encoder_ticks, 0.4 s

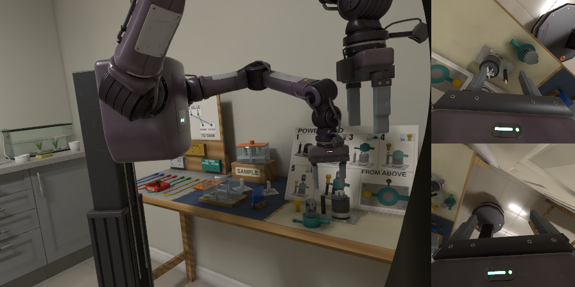R joints -41 146 44 84 -82 40 126, 536 -289 345, 0 0 -100, 0 -100 0, 110. L joints 99 14 -113 73 -72 14 60, 556 69 120, 0 -1 -100, -100 1 0, 66. Torso joints 745. Base. Camera 332 -841 412, -13 98 -15, 99 11 -10
1587,3710,2543,2998,1117,2506,3480,110,3175,2203,759,2884,1234,2209,2730,66,745,0,0,2048

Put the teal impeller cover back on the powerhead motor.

1587,3710,2543,2999,1118,2505,3481,110,3179,2211,764,2940,1237,2192,2968,66,746,0,0,2048
